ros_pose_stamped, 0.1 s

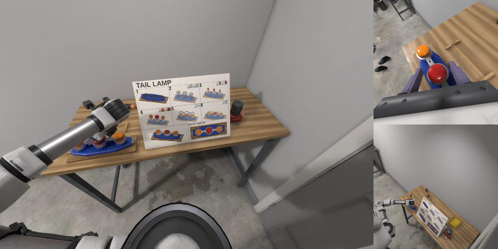R 676 307 97, 25 68 -69, 94 -35 0, 67. Base. Camera 250 -13 534, 69 -11 -71, -16 -99 0
pose: {position: {x: 0.6756, y: 0.3067, z: 0.0967}, orientation: {x: -0.756, y: -0.524, z: -0.321, w: 0.225}}
gripper: {position: 0.0668}
base: {forward: 0.0000, left: 0.0000, turn_left: 0.000}

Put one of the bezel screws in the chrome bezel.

pose: {position: {x: 0.6759, y: 0.3073, z: 0.1310}, orientation: {x: -0.756, y: -0.524, z: -0.322, w: 0.225}}
base: {forward: 0.0000, left: 0.0003, turn_left: 0.000}
